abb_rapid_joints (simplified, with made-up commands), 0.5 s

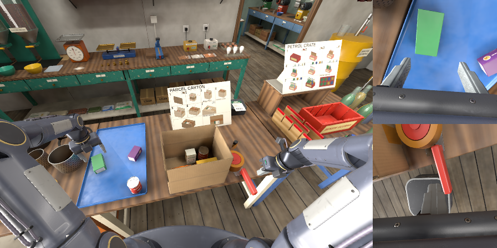R joints 1 16 -32 119 16 38 -44, 372 -325 973, 17 26 -95, 0 -97 -26, 0. L joints 30 35 3 82 -23 55 19, 478 457 951, 0 -1 -100, 58 -82 1, 79. Torso joints 577. Base. Head 0 45. Camera 54 1 1594, 71 0 -71, 0 -100 0
T_ROB_R: MoveAbsJ [1.5,16.2,-31.7,118.5,15.7,37.6,-43.6], v10, fine, tool0;
T_ROB_R: g_MoveTo 0.0;
T_ROB_L: MoveAbsJ [30.3,35.4,2.8,82.0,-22.8,55.3,19.1], v10, fine, tool0;
T_ROB_L: g_MoveTo 79.5;
Set_torso [577.5];
Set_base [0.0,0.0,0.0];
Set_head [0.0,45.0];

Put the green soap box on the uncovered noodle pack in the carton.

T_ROB_R: MoveAbsJ [1.4,16.2,-31.8,118.6,15.6,37.6,-43.5], v10, fine, tool0;
T_ROB_L: MoveAbsJ [33.3,38.1,3.4,77.8,-22.4,56.4,12.7], v60, fine, tool0;
